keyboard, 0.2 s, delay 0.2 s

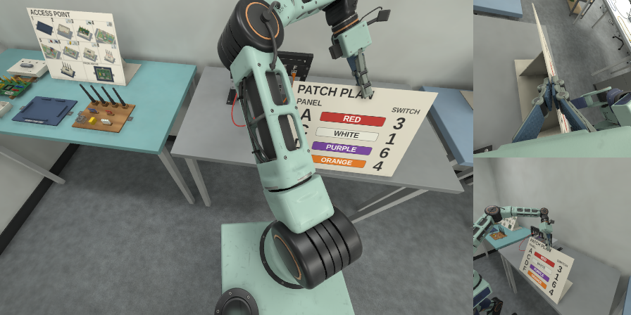R 393 381 478, 52 70 -49, -13 -50 -85, 2. Base. Camera 639, 0 85 53, 100 0 0

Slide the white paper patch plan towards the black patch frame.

> f1 z24
